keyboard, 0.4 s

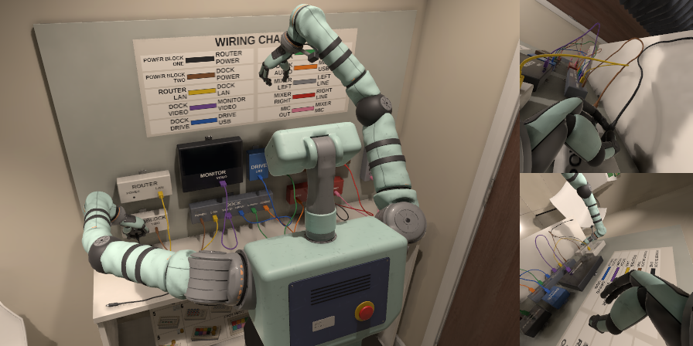R 52 301 1118, 13 84 53, -98 19 -6, 31, tips 13 17 105, 17 61 105, 4 61 105. L -415 831 1049, -9 96 26, -94 0 -33, 0, tips 16 -30 91, 16 -46 91, 6 -38 52. Base. Camera 921, 0 48 88, 100 -1 0

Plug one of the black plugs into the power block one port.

L> a3 r1 w1 i1 thumb -3 14 8 index -3 -12 9 middle 0 -1 -2
